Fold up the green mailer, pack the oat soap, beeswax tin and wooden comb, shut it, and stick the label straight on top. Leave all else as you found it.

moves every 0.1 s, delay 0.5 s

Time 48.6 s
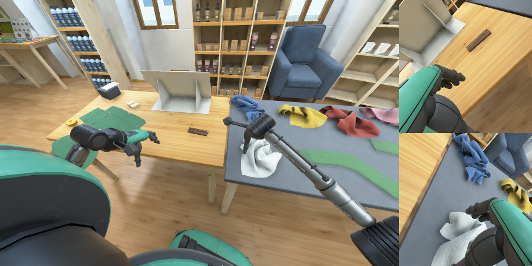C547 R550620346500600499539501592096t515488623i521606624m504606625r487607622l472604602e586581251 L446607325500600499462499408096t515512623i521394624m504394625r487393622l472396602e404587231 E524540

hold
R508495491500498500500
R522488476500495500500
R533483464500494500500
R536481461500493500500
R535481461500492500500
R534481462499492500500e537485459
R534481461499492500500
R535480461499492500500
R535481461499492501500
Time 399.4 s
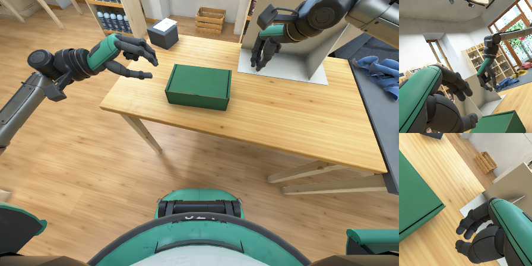C564 R550572348500600500482500598006t515536624i524558626m506558625r490540566l478539560e618535268 L470562328584554509448583481028t515475624i524432625m506432625r490460566l479461560e391569244 E500550

L504500498504513492500e523508519
L502500499502507496500
hold
hold
hold
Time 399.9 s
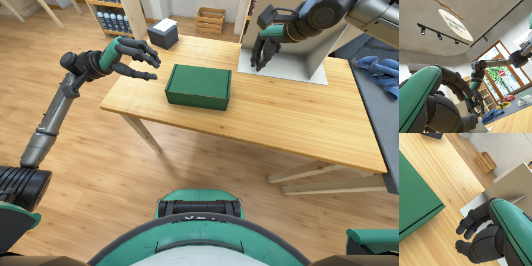C564 R550573348500600500482500598006t515536624i524558626m506558625r490540566l478539560e618535268 L473561326592537488463593502030t515476624i524430625m506430625r490460566l479461560e405579256 E500550

hold
B501505497
B502514492
B503524486
B504534481
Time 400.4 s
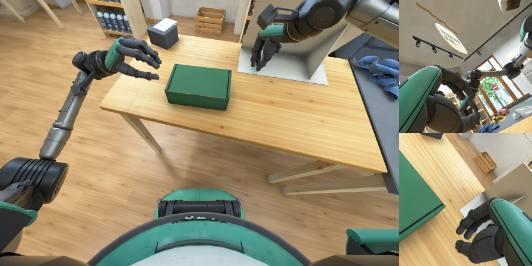C564 R550572348500600500482500598006t515536624i524558626m506558625r490540566l478539560e618535268 L473561326592534483466594506031t515476624i524430625m506430625r490460566l479461560e409580258 E500550

B505543475
B507552469
B508558465
B509564462
B510569460
B511573457
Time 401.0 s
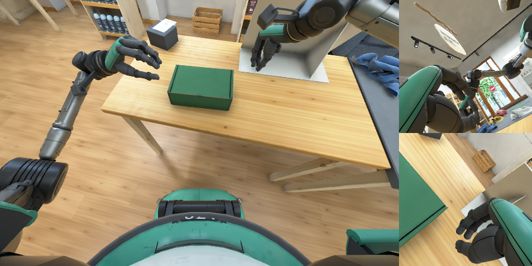C564 R550572348500600500482500598006t515536624i524558626m506558625r490540566l478539560e616535267 L473561326592535483466594506031t515476624i524430625m506430625r490460566l479461560e406580260 E500550

B511574456
B510573456
B510572458
B510569459
B510565462
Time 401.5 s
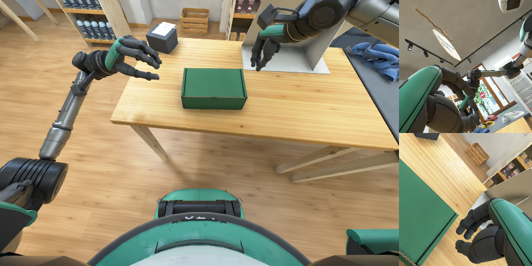C564 R550572348500600500482500598006t515536624i524558626m506558625r490540566l478539560e615535267 L473561326592535483466594506031t515476624i524430625m506430625r490460566l479461560e405580261 E500550

B508559465
B507552470
B505544474
B504534480
B503524485
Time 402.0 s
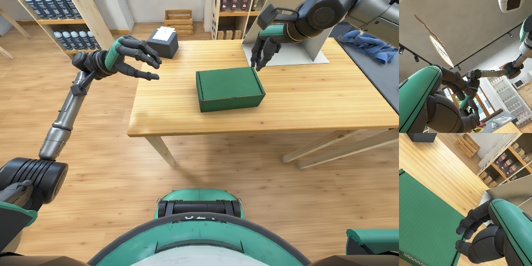C564 R550572348500600500482500598006t515536624i524558626m506558625r490540566l478539560e616535267 L473561326592534483466594506031t515476624i524430625m506430625r490460566l479461560e406580260 E500550

B502514492
B500507496
B499506494
B497512488
B495520480
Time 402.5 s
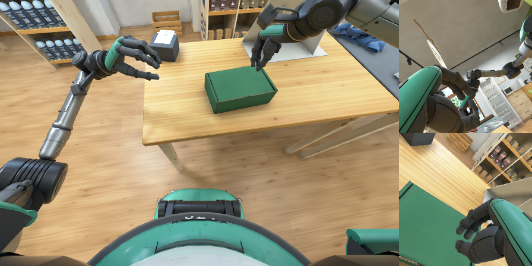C564 R550572348501600500482500598006t515536624i524558626m506558625r490540566l478539560e619535268 L473561326593534483466594506031t515476624i524430625m506430625r490460566l479461560e409580258 E500550

B493528473
B492534466
B491540460
B490546454
B489552449
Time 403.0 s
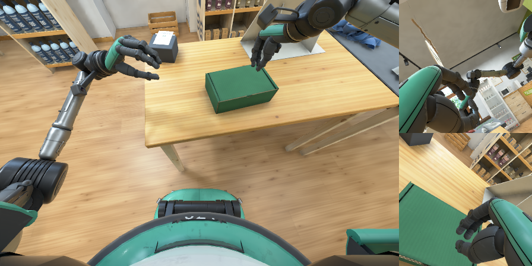C564 R549573348500600500482500598006t515536624i524558626m506558625r490540566l478539560e617535267 L473561326592535483466594506031t515476624i524430625m506430625r490460566l479461560e407580259 E500550

B488556445
B488559442
B488562439
B488563437
B487564437
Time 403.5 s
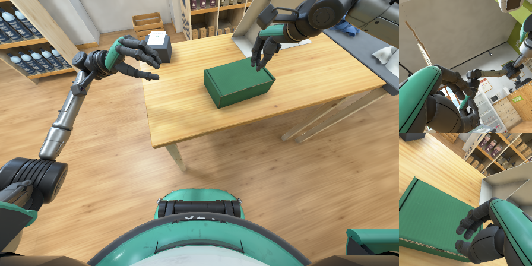C564 R550573348500600500482500598006t515536624i524558626m506558625r490540566l478539560e618535268 L473561326592535483466594506031t515476624i524430625m506430625r490460566l479461560e408580258 E500550

B487564437
B487563438
B488560440
B488557444
B489553448
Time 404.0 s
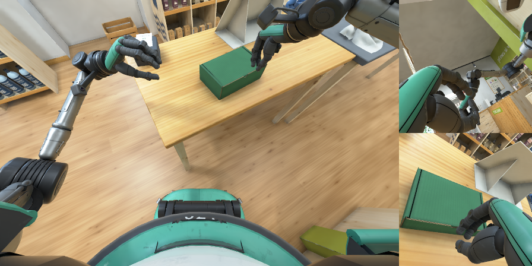C564 R550572348500600500482500598006t515536624i524558626m506558625r490540566l478539560e618535268 L473561326592534483466594506031t515476624i524430625m506430625r490460566l479461560e408580258 E500550

B490548452
B491542458
B492537464
B493530470
B495523477
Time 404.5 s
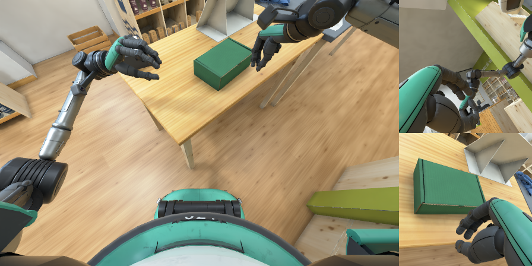C564 R550572348500600500482500598006t515536624i524558626m506558625r490540566l478539560e617535266 L473561326592534483466594506031t515476624i524430625m506430625r490460566l479461560e407580259 E500550

B496515485
B498508492
B499505495
B500510492
B499519485
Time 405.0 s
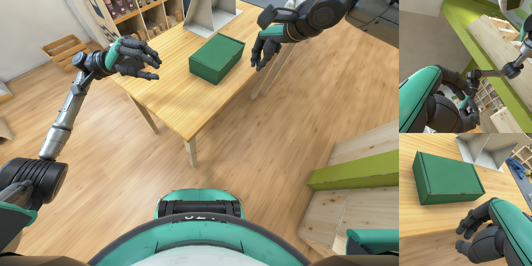C564 R550572348500600500482500598006t515536624i524558626m506558625r490540566l478539560e618535267 L473561326593534483466594506031t515476624i524430625m506430625r490460566l479461560e408580259 E500550

B499529477
B499538470
B500546463
B501552457
B501558452
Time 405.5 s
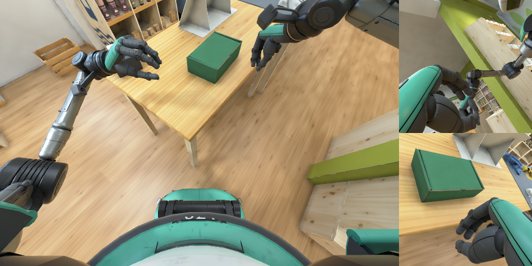C564 R549573348500600500482500598006t515536624i524558626m506558625r490540566l478539560e617535268 L473561326592535483466594506031t515476624i524430625m506430625r490460566l479461560e408580258 E500550

B501564448
B500567445
B501569443
B501569443
B501569444
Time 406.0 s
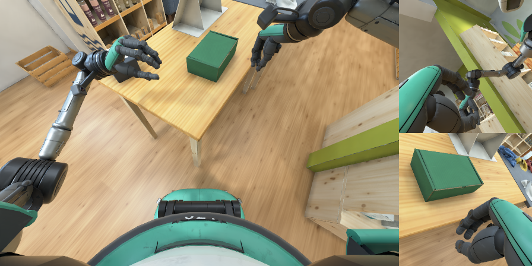C564 R550572348500600500482500598006t515536624i524558626m506558625r490540566l478539560e618535268 L473561326592534483466594506031t515476624i524430625m506430625r490460566l479461560e408580259 E500550

B500566446
B500562449
B500557453
B500551459
B500544465
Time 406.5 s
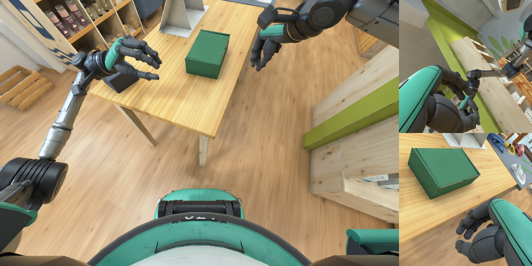C564 R550572348500600500482500598006t515536624i524558626m506558625r490540566l478539560e616535266 L473561326592534483466594506031t515476624i524430625m506430625r490460566l479461560e406580260 E500550

B500535472
B500526479
B499516487
B500507494
B501506497
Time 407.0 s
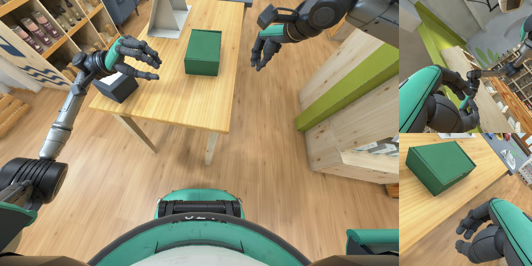C564 R550572348500600500482500598006t515536624i524558626m506558625r490540566l478539560e619535268 L473561326592534483466594506031t515476624i524430625m506430625r490460566l479461560e409580259 E500550

B503512497
B504522494
B506531492
B507540490
B509547488
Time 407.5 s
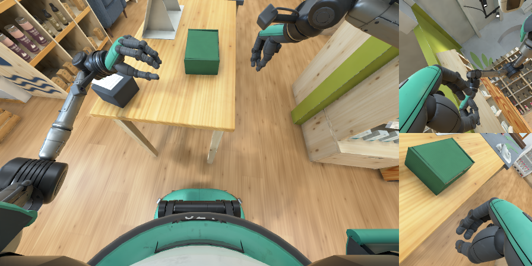C564 R550572348500600500482500598006t515536624i524558626m506558625r490540566l478539560e618535268 L473561326592534483466594506031t515476624i524430625m506430625r490460566l479461560e408580259 E500550

B511553486
B513560484
B513565483
B514570481
B515572481
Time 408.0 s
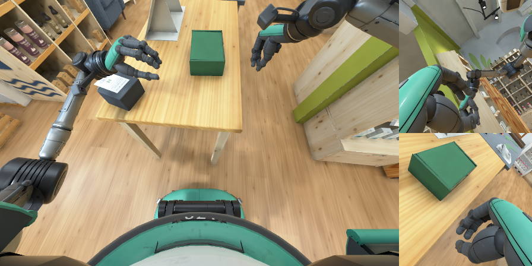C564 R550572348500600500482500598006t515536624i524558626m506558625r490540566l478539560e618535268 L473561326592534483466594506031t515476624i524430625m506430625r490460566l479461560e408580258 E500550

B515574480
B515574480
B515574480
B515572481
B514569482
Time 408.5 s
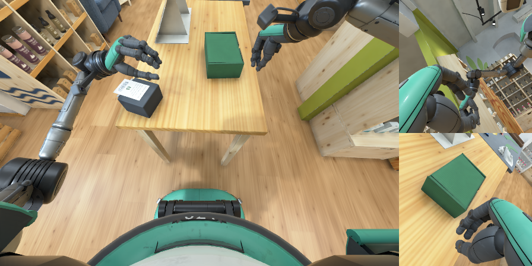C564 R550572348500600500482500598006t515536624i524558626m506558625r490540566l478539560e618535268 L473561326592534483466594506031t515476624i524430625m506430625r490460566l479461560e408580258 E500550

B513565483
B512559484
B511553486
B510546488
B508539490
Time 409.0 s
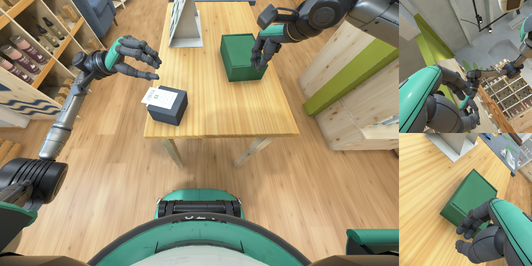C564 R550572348500600500482500598006t515536624i524558626m506558625r490540566l478539560e619535268 L473561326592534483466594506031t515476624i524430625m506430625r490460566l479461560e409580258 E500550

B506530492
B504521494
B502511497
hold
hold
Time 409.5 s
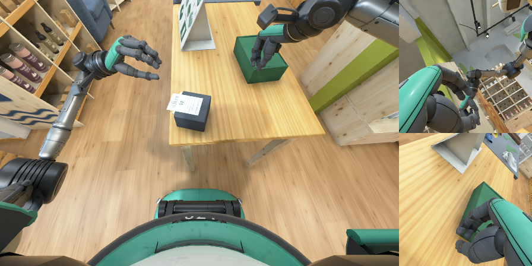C564 R550572348500600500482500598006t515536624i524558626m506558625r490540566l478539560e619535268 L473561326592534483466594506031t515476624i524430625m506430625r490460566l479461560e409580258 E500550

hold
hold
hold
L500522502
L501544503500501500500
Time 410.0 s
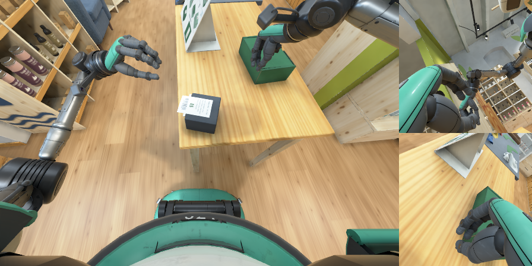C564 R550572348500600500482500598006t515536624i524558626m506558625r490540566l478539560e619535268 L473561326592534483466594506031t515476624i524430625m506430625r490460566l479461560e409580258 E500550

L502557504
L504556504500502500500t500498500i500503500m500503500e515506506
L510555501t501496500i500502500m500502500e516505507
L514550498t501489498i499505499m500505499r500500498l500499498e516506505
L511531497t500498500i500501500m500501500r499500500l500499500e512504502
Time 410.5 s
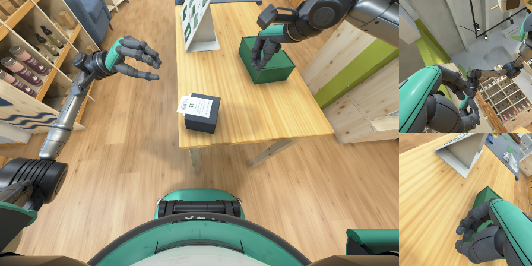C564 R550572348500600500482500598006t515536624i524558626m506558625r490540566l478539560e618535268 L473564326592534484466594507031t515476624i524430625m506430625r490460566l479461560e409580258 E500550

L505513499t501493498i500505499m500505499r500500499l500500499e505502501
Lt500505501i501499500m500499500r500500501l500500501e500499500
Li500499500
Lm500498501
hold
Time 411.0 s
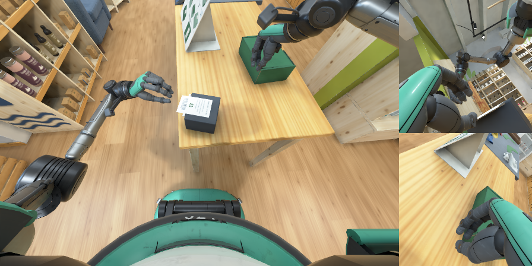C564 R550572348500600500482500598006t515536624i524558626m506558625r490540566l478539560e618535268 L477591326592533481467594507024t515472624i524432625m506432625r490460566l479461559e417584260 E500550

L501499499t500499500i500501500m500501500
L507500498t500496499
L514501497t500498500m500502500
L519501496t500497500m500502500
L518501496500499500500t500491498i499503499m500505498r500500498l500500498
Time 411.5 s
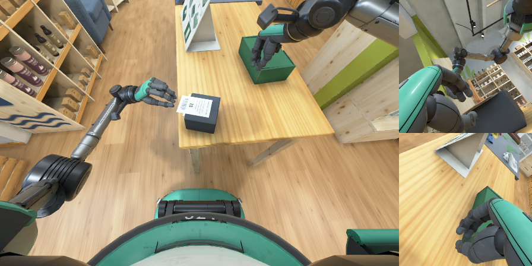C564 R550572348500600500482500598006t515536624i524558626m506558625r490540566l478539560e618535268 L478595326592534481467594507025t515473624i524433625m506433625r490460566l479461559e419585261 E500550

L511500497t500501500i500501500m500501500r500500501l500501500
Lm500499501r500500501l500500501
Lr500500501
L500500500t500500501i500500501m500501501
Lt500498500m500502499l501500500
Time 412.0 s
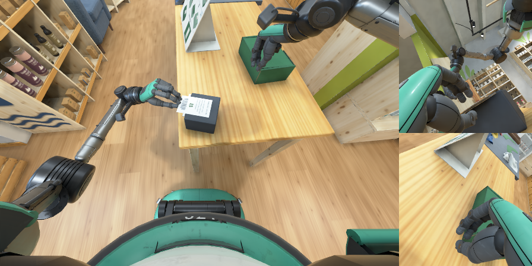C564 R550572348500600500482500598006t515536624i524558626m506558625r490540566l478539560e618535268 L484595325592534481467594507020t515470624i524434625m506435625r490460566l479461559e420586260 E500550

Lt501489497i499505499m500507497r500500498l501500498
Lt500498499i500502499m500502499r500500499l501500500
Lt499500501i500503500m500501501r500500501
Lt499502501m500499501r500500501
Lt501490497i499505498m499504498r500500498l500500498
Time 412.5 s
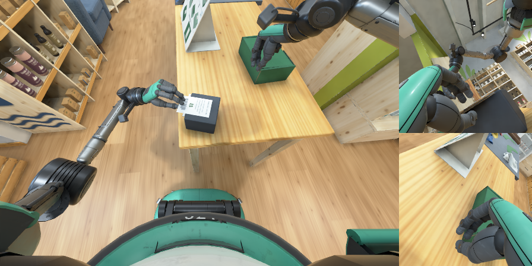C564 R550572348500600500482500598006t515536624i524558626m506558625r490540566l478539560e618535268 L485595325592534482467594507020t515470624i524435625m506436626r490460566l478461560e421587259 E500550

Lt500499500i500501500m500501500r500500499l499500500
Lt501492498i500504499m500504499r500500498l500500499
Lt499506502i501498501m500499501r500500501l500500501
Lt500501500i501500500m500501500
Lt501490497i499505499m500505498r500500499l500500499
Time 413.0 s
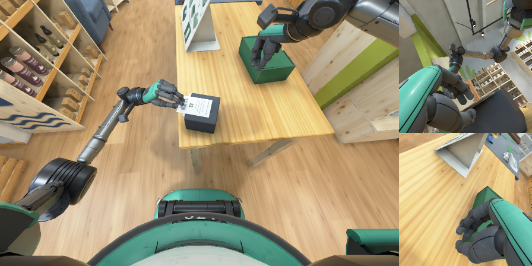C564 R550572348500600500482500598006t515536624i524558626m506558625r490540566l478539560e618535268 L486595325592534482467594507010t515465623i523440625m506440625r490460566l479461559e421587259 E500550

Lt500500501i500499500m500499500r500500501l500500501
Lt501492498i499504499m500503499r500500499l500500499
Lt501486494i499507497m499508496r500500497l501500497
Lt503476488i498513495m499512494r500500497l501499497
Lt503479490i498510496r500500497
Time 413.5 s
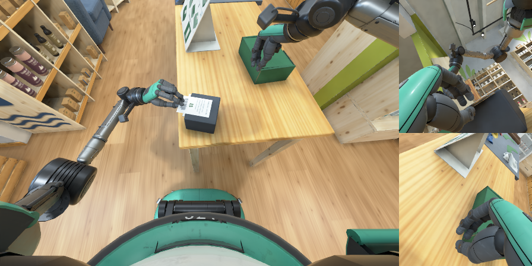C564 R550572348500600500482500598006t515536624i524558626m506558625r490540566l478539560e618535268 L486595325592534482467594507007t515464623i524441625m506442624r490460565l479461559e421587259 E500550

Li498510496r500500497l501499498
Lt503478488i498512495m499513494l500500498
Lt504475486i498514494m499515493r500500497l500500498
L500499500t504474485i498515494m500516492r500499497l500500498
L498496500t504473485l500499498
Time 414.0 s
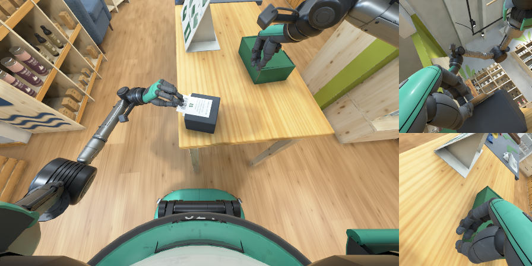C564 R550572348500600500482500598006t515536624i524558626m506558625r490540566l478539560e618535268 L486595325592534482467594507000t516456621i523445624m506445623r490460562l479460556e421587259 E500550

L496492501r500499498l500499498
L493487502l500499498
L490481502r499499499
L490478501t503473484i497516492
L490477501
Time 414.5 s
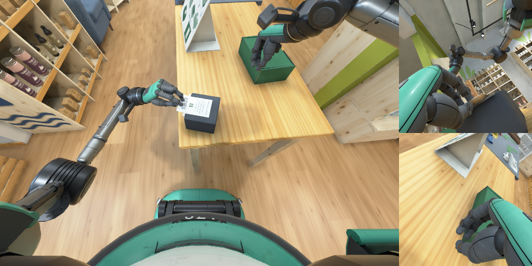C564 R550572348500600500482500598006t515536624i524558626m506558625r490540566l478539560e618535268 L486594325592534482467594507000t515456622i523446624m501446624r490459558l479460553e421587259 E500550

L490476502r500498499e489494501
L490474502e489493502
L491468501e489493502
L492460501t502474485e490492502
L493455501e490491504
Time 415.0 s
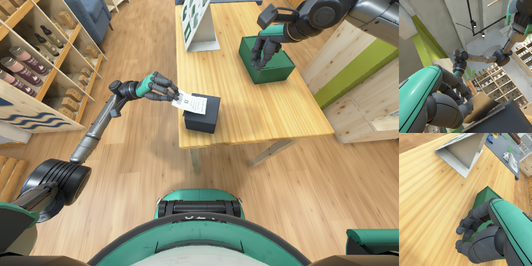C564 R550572348500600500482500598006t515536624i524558626m506558625r490540566l478539560e618535268 L482587325592534482466594507000t516455621i523445624m501448623r490458557l478459551e418586259 E500550

L494457501e491491505
L496472500
L498489500t501474485i497517492m503513492
hold
hold
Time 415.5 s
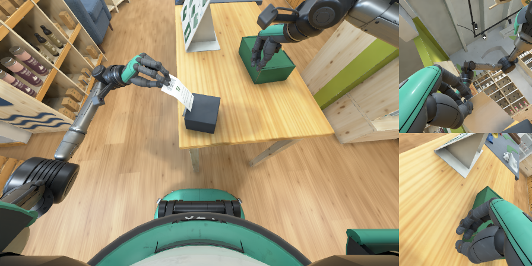C564 R550572348500600500482500598006t515536624i524558626m506558625r490540566l478539560e618535268 L477569326592535482466594507000t516455621i523445624m501448623r490457556l478459551e412582260 E500550

Lt499474485m498510494
Lm497509495 B500499500
B499494502
Lm499512493 B498487504
B496479506
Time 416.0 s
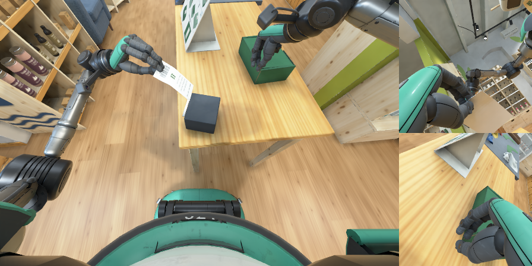C564 R550572348500600500482500598006t515536624i524558626m506558625r490540566l478539560e618535268 L476561327592534482466594507000t517455621i523445624m508448623r490457556l478459551e410580260 E500550

B495473508
B494466511
B493460513
B492454514
B492449515
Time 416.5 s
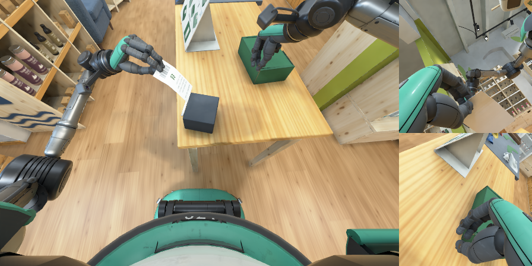C564 R550572348501600500482500598006t515536624i524558626m506558625r490540566l478539560e618535268 L476562327592534482467594507000t516455621i523445624m506447624r490457556l478459551e410580260 E500550

B491445517
Lt500475486i497517491m500513492 B490441518
B490438519
B490435520
B489434520
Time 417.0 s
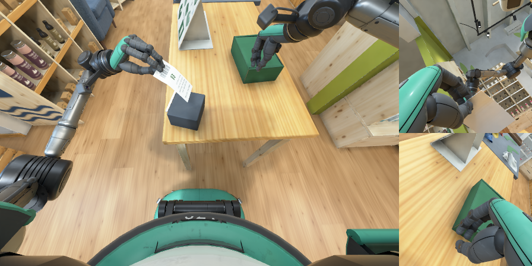C564 R550572348500600500482500598006t515536624i524558626m506558625r490540566l478539560e616535268 L476562327592534482467594507000t516455621i523445624m505447623r490457556l478459551e408580261 E500550

B489434520
B489435520
B490436520
B490438519
B490441518
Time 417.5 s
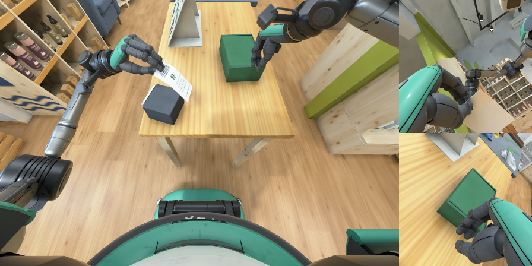C564 R550572348500600500482500598006t515536624i524558626m506558625r490540566l478539560e618535268 L476562327592534482467594507000t516455621i521445624m506447623r490457556l478459551e410580260 E500550

Lt499476486i499517492m499512493 B490444517
B492448516
B493454514
B493460512
B494466510
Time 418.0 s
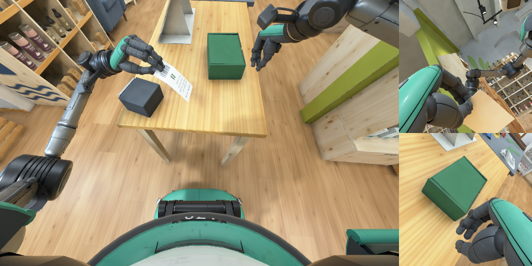C564 R550573348500600500482500598006t515536624i524558626m506558625r490540566l478539560e618535268 L476562327592534482466594507000t516455621i521445624m506447623r490457556l478459551e410580260 E500550

B495472509
B496479507
B497486504
hold
B500495504
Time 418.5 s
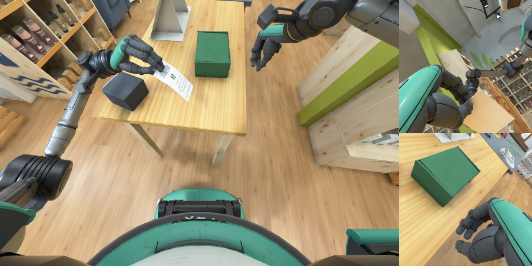C564 R550573348500600500482500598006t515536624i524558626m506558625r490540566l478539560e616535268 L476562327592534482466594507000t516455621i522445624m507447623r490457556l478459551e408580261 E500550

B500488511
B501478519
B501468526
B501459534
B501451542
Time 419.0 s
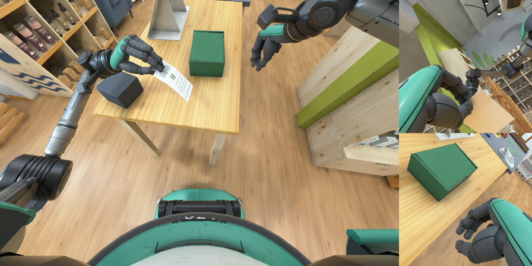C564 R550572348500600500482500598006t515536624i524558626m506558625r490540566l478539560e618535268 L476561327592534482466594507000t516455621i522445624m507447623r490457556l478459551e410580260 E500550

B503445548
B503439552
B503434555
B503432558
B504430559
